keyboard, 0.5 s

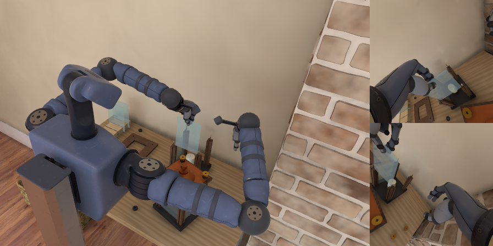R 262 790 921, 1 100 6, 19 -6 98, 38, tips 15 21 124, 24 73 126, 6 74 126, -10 40 66, -21 39 59. L 76 792 1042, 9 99 8, -52 12 -84, 0, tips 14 -41 123, 19 -53 125, 5 -52 124, -10 -43 56, -21 -38 54. Base. Camera 1994, 4 61 79, 100 -7 0

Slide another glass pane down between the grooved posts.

L> f1
